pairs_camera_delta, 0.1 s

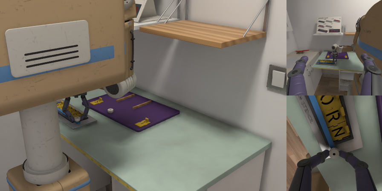R -271 91 1335, 1 93 36, 95 -12 29, 19, tips 0 -19 146, 0 17 147. L -618 -144 833, 67 -21 71, 75 23 -63, 126, tips 0 75 146, 0 -74 147. Base. Camera 614, -1 -93 -37

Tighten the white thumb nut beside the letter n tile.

R: position x=-1 y=-1 z=+2 rotation rx=+0.8 ry=+27.3 rz=+10.8 grip=-15 thumb thumb_x=+0 thumb_y=+9 thumb_z=-3 index index_x=+0 index_y=-13 index_z=-5 | L: position x=+0 y=+0 z=+0 rotation rx=+0.0 ry=+0.0 rz=+0.1 | base forward=+0 left=+0 turn_left=+0.0
